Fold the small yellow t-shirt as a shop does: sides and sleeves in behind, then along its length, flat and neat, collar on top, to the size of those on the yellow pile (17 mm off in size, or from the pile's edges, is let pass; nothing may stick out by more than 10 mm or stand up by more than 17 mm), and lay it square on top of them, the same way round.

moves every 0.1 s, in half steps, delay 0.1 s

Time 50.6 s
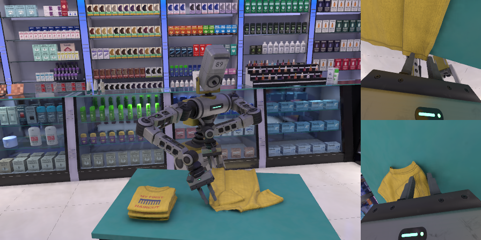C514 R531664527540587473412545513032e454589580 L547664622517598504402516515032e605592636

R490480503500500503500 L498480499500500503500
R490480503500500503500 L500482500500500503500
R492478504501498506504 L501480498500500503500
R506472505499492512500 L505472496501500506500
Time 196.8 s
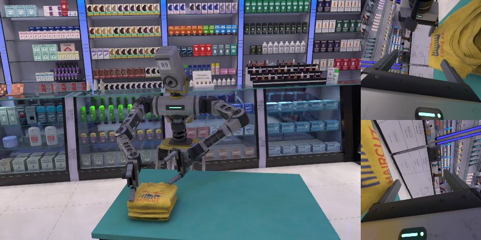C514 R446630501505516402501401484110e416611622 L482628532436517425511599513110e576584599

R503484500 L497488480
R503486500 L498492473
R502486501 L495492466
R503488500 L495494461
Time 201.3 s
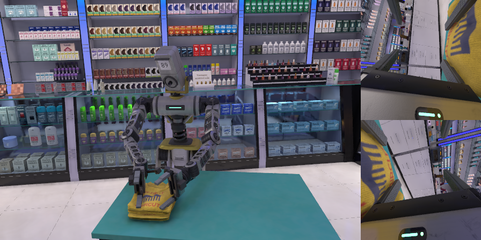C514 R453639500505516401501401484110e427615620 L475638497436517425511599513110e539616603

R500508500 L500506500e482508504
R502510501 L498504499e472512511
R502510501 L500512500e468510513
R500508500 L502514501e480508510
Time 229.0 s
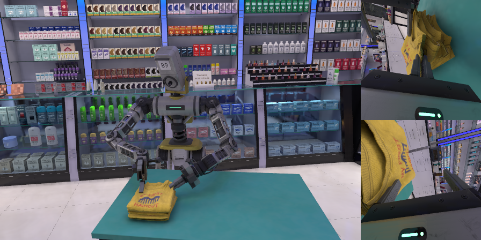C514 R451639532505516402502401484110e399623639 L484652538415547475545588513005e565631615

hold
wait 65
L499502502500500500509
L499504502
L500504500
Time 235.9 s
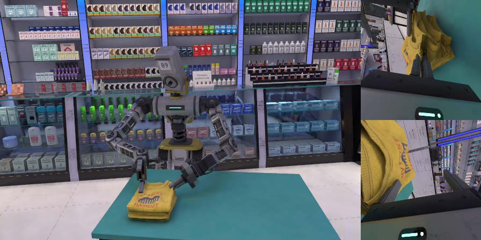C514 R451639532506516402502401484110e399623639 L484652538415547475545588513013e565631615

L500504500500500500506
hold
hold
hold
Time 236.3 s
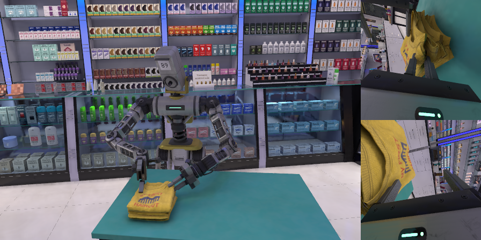C514 R451639532506516402502401484110e399623639 L484653538415547475545588513020e565632615

hold
L501500498
L504500501499498502500
L509500502
L512502501499496502500
L515500504498494503500
L518502506498492503500
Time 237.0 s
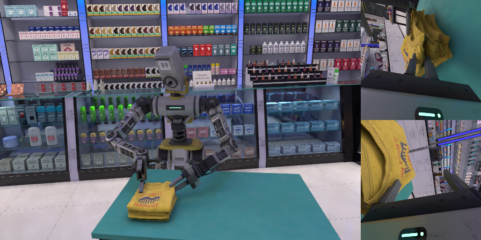C514 R451639532506516402502401484110e399623639 L485653539415546473544589513020e566632617

L521500506498492506500
L521500508498490506500
R500496500 L522498511496490505500
R500488500 L520492513495490506500
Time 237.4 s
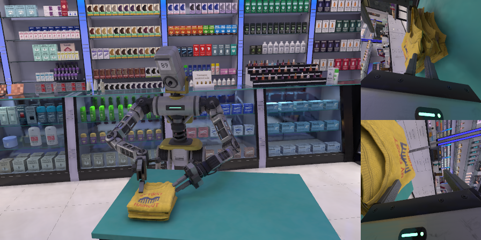C514 R451639532506516402502401484110e399623638 L490653540416542466539591515020e572636623

R499476502500498500500e488482496 L519490512495490506500
R499468502500494500500e482476497 L518488513498490506500
R498466503500492500500e480476500 L518486513498490506500
R495470506500492500500e480480503 L516488515496492505500
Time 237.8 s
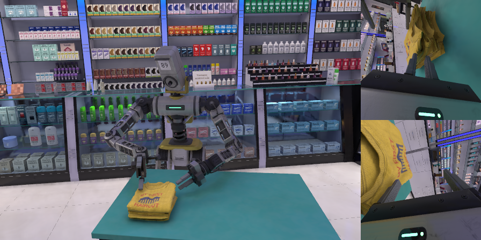C514 R451635532507517402502401484110e397620638 L494651543417538460534593515020e576637627

R494478515500494500500e476484509 L514488515495492506500
R489488524500494500500 L514486515497490508540e523504523
R487494538500492500500 L514486515498490506540
R484496548500492500500 L514486515496490505540
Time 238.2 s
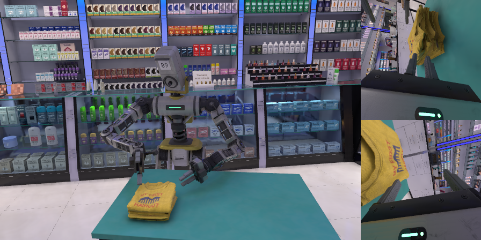C514 R450630535512517402503401484110e392616640 L497648546418533453529595515028e580639632

R481496551500492500500 L512486514496490505540
R481496551500492500500 L512486514496490505540
R483500550500492500500 L512484514497490508513
R485502546500492500500 L512484514497492508500
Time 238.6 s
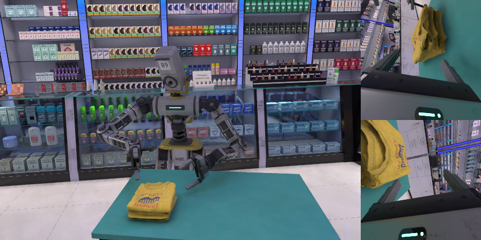C514 R446629546518517403504401484110e383615649 L500645549421529446525596514108e584639638

R487504543500492500500 L511484516496492505500
R489508542500492500500 L511484516496490505500
R489512542500492500500 L511482516498490506500
R489516542500492500500 L509482514498490506500
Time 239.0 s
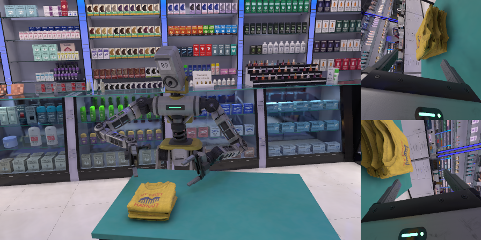C514 R443630557525517405505401484110e376613660 L503641553424523439519597514110e586641645

R487518540498492499500 L506484515496492505500
R488520539500492500500 L505484514496492505500
R492518534500494500500 L504486511496494505500
R494514528500496500500 L504490508498494503500
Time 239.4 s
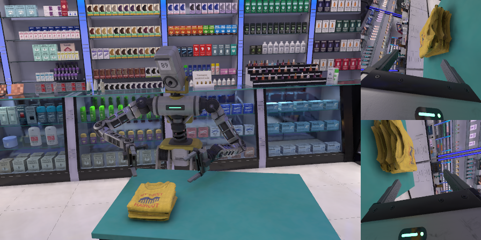C514 R441634565530517406506401484110e374612667 L504638555427519435515598513110e585643649

R496512519500496500500 L504494505
R497508510
R498504503
L500500500
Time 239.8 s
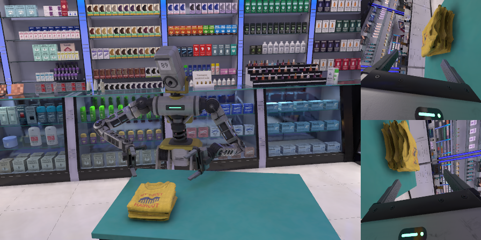C514 R440636569532517407506401485110e373612671 L505636557428518433513598512110e585644651

hold
hold
R500500500 Le512490494
Le536470482
Le551456473
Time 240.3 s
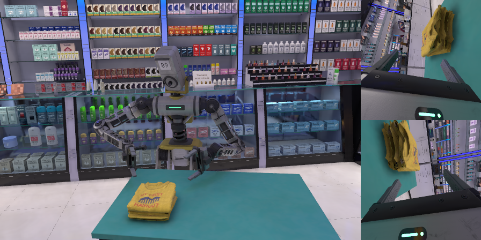C514 R439636569532517407506401485110e373612671 L505636557428518433513598512110e588642649

Le549454469
Le542458471
Le532460474
Le527462478
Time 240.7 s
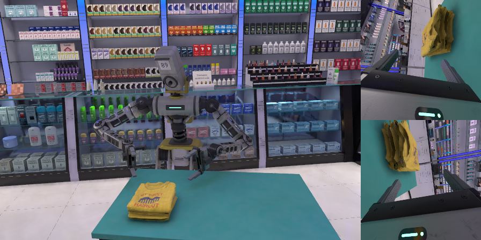C514 R439636569532517407506401485110e373612671 L505636557428518433513598512110e595635645

Le521466478
Le520470480
Le516472482
Le513472482
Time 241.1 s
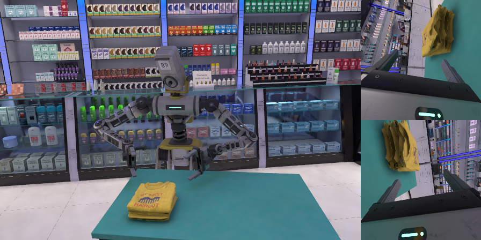C514 R439636569532517407506401485110e373612671 L505636557428518433513598512110e600627640

Le512472484
Le510474483
Le510474483
Le509474484
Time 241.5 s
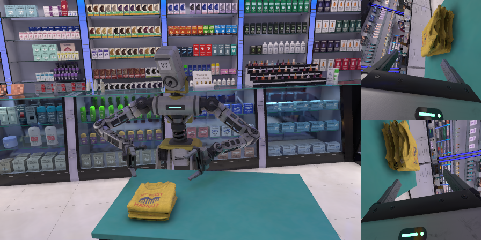C514 R439636569532517407506401485110e373612671 L505636557428518433513598512110e603620636

L498498499500504503500e506476485
L497496498500510503500
L495494496500516500500
L491488496500518500500
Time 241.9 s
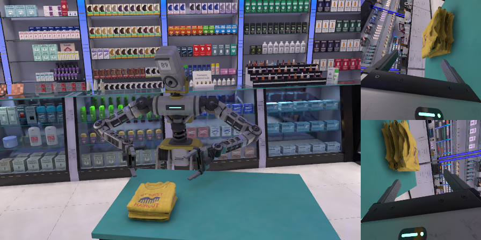C514 R439636569532517407506401485110e373612671 L505636556425517436513599511110e604615632

L486484492499518502500
L483480490499516502500
L480478487500516500500
L478478486500518500500
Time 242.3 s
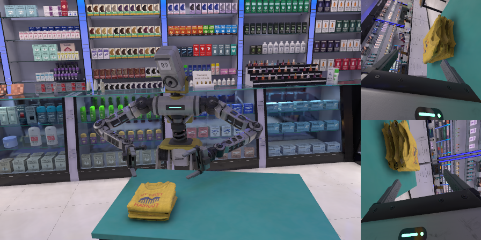C514 R439636569532517407506401485110e373612671 L501632555417516446513599509110e603608626

L477482487500518500500
L477486487500516500500
L475490486500516500500
L475494486500518500500
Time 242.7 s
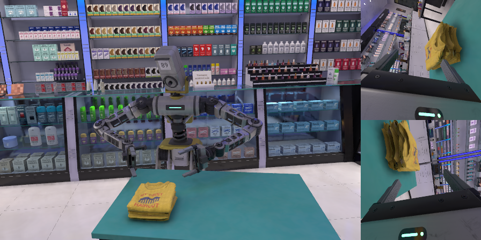C514 R439636569532517407506401485110e373612671 L496628552411516457514599507110e600603618

L474496485499518502500
L472498484499516502500
L470498483500516500500
L470498483500516500500
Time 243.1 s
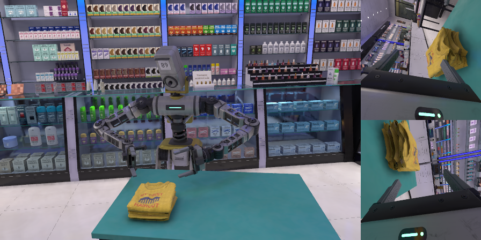C514 R439636569532517407506401485110e373612671 L491628548406515469514599505110e593601612

L469496481500518500500
L468498483500518500500
L469498484500516503500
L471500485500516503500
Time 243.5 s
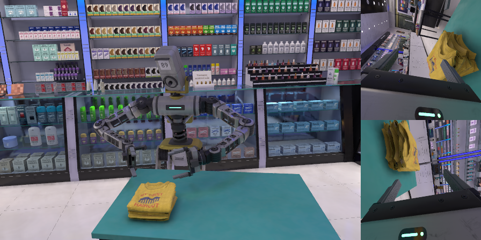C514 R439636569532517407506401485110e373612671 L484627545403515482514599503110e584601605

L472500484500516500500
L471500485498516499500
L474500488500512500500
L476500489
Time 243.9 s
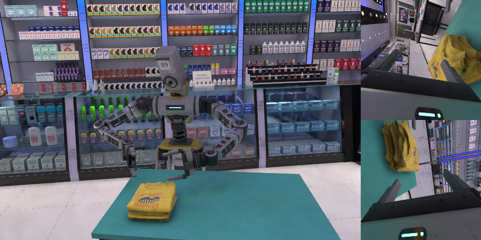C514 R439636569532517407506401485110e373612671 L478627542401514492514599501110e576601601

L476506492
L478516493
L482526494
L487530498
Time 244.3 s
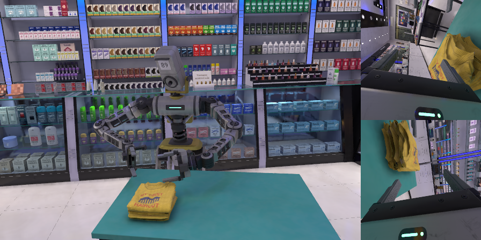C514 R439636569532517407506401485110e373612671 L473629540401514495514599501110e569602599

L491532498
L493532500
L494530498
L496530499
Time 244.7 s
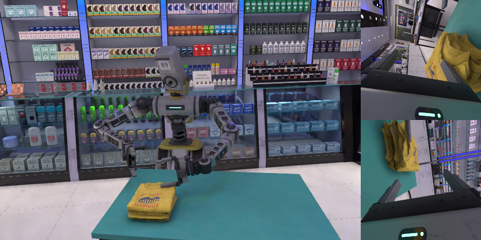C514 R439636569532517407506401485110e373612671 L471636540401514494514599501110e563607600

L497526500
L497522500
L500518500
L500512500
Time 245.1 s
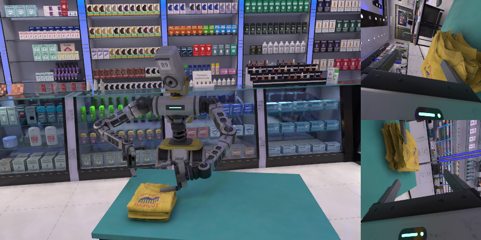C514 R439636569532517407506401485110e373612671 L470640540401514494514599501110e561609600

L500506500
hold
hold
hold
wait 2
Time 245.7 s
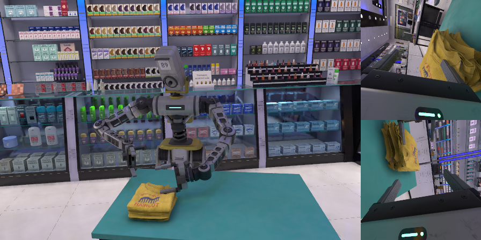C514 R439636569532517407506401485110e373612671 L470642540401514494514599501110e561610600

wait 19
L500504500
hold
L500506500
L500506500
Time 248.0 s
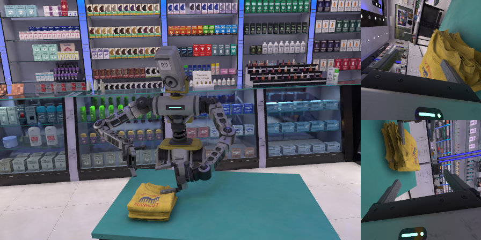C514 R439636569532517407506401485110e373612671 L470642540401514494514599501109e560610600

L500506500
L500506500
hold
hold
hold
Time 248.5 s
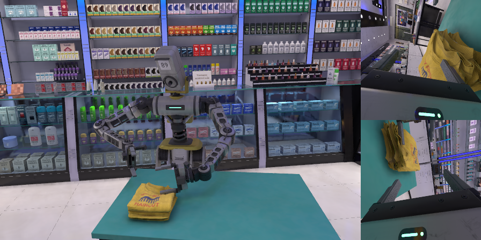C514 R439636569532517407506401485110e373612671 L470643540401514494514599501109e560610600

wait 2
L500500500
L500492500500498500500
L500480500
L500470500500496500500
L501462498500496500500
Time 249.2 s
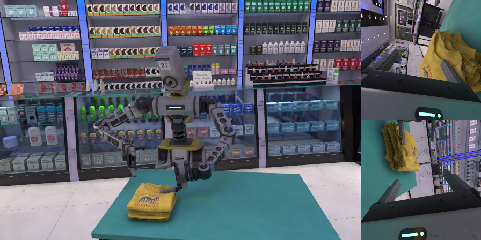C514 R439636569532517407506401485110e373612671 L470641540401514493514599501110e562609600

L502460501500496500500
L504462501500494500500
L510466503500494500500
L521470506499496502500
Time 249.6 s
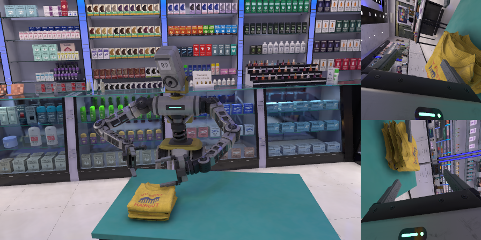C514 R439636569532517407506401485110e373612671 L471633540402514490514599502110e568605600

L532472507499496502500
L538482509500494500500
L537492511500494500500
L537500511500496500500
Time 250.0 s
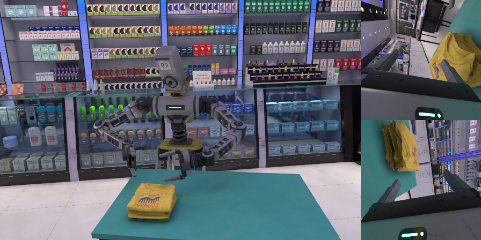C514 R439636569532517407506401485110e373612671 L478627542402514485514599502110e579602603

L539502512500496500500
L542502511500496500500
L542502511500496500500
L539502512500494500500
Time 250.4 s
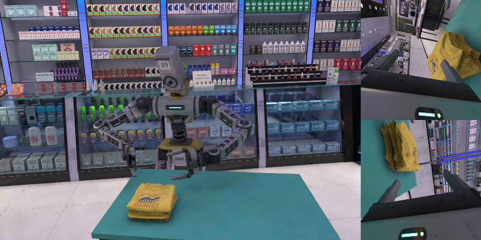C514 R439636569532517407506401485110e373612671 L485627544403514482514599502110e585602606

L539504512500494500500
L542504511500496500500
L540506510500496500500
L539508512500496500500
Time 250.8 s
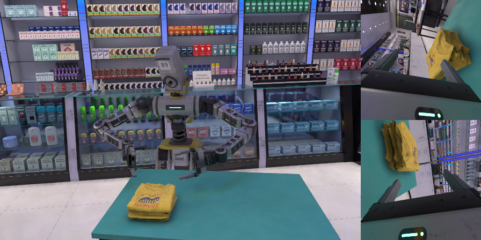C514 R439636569532517407506401485110e373612671 L495628546403514478514599503110e594602613

L537508511500494500500
L536510509
L530510507500496500500
L521508506
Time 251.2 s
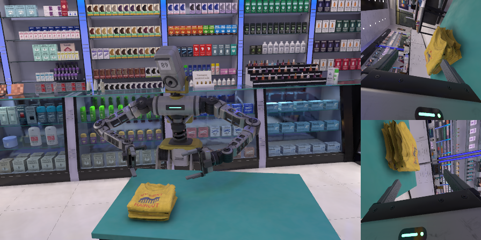C514 R439636569532517407506401485110e373612671 L502630548404514475514599503110e598602616

L512504504
L506502502
hold
hold
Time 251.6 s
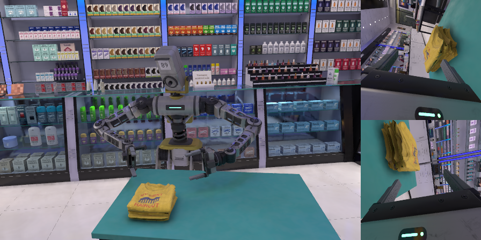C514 R439636569532517407506401485110e373612671 L505631549404514474514599503110e600602618

hold
R499496504 L505498504500498500500
R497492510 L510494507500496500500
R493486520 L518488513500494500500
R489482527 L524484521500492500500
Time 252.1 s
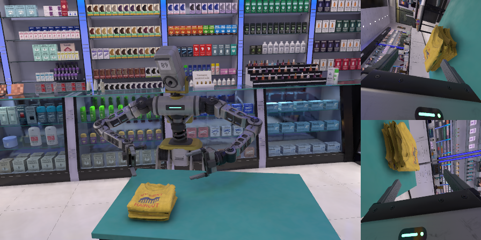C514 R439635570532517407506401485110e372612672 L506630550405514473514599504110e601602620

R489478532 L529482522500492500500
R489478532 L529480522500492500500
R487478530 L529482522500492500500
R487478530 L527482523500490500500
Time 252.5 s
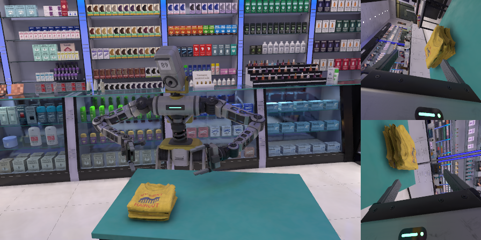C514 R436631577532517407506401484110e368605679 L513626555407514466513599505110e609598628

R489478532 L529480522499490502500
R489478532 L529482522500492500500
R488478529 L527482521502492501500
R488480529 L524484521500492500500
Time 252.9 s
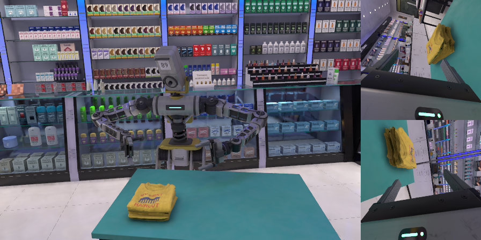C514 R434626583532517407506401485110e367600684 L518623559409514460513599505110e613596634

R493484522 L521488516500494500500
R495490514 L514492511500496500500
R496496505
R499498502
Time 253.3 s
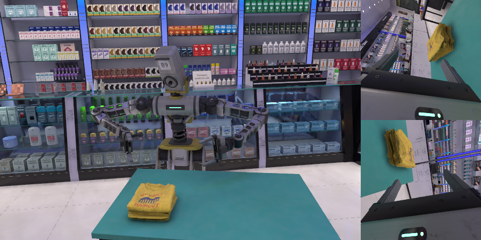C514 R433623588532517407506401485110e365594688 L523620563411514456513599506110e616592639

hold
hold
L500498500
hold
L500500500
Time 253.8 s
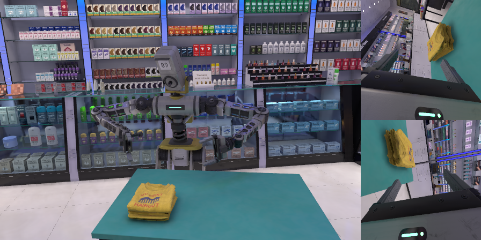C514 R432623588532517407506401485110e365593688 L523620563411514456513599506110e616592640

hold
hold
hold
hold
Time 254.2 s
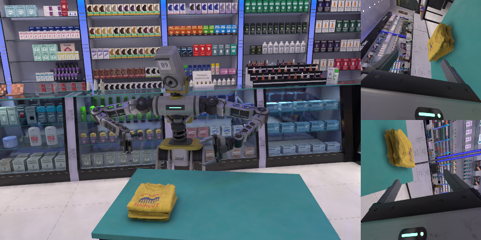C514 R432623588532517407506401485110e365594688 L523620563411514456513599506110e616592640

hold
hold
hold
hold
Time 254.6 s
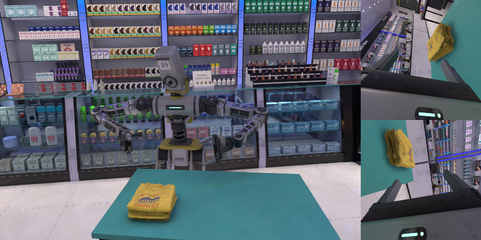C514 R432623588532517407506401485110e365594688 L523620563411514456513599506110e616592640

done
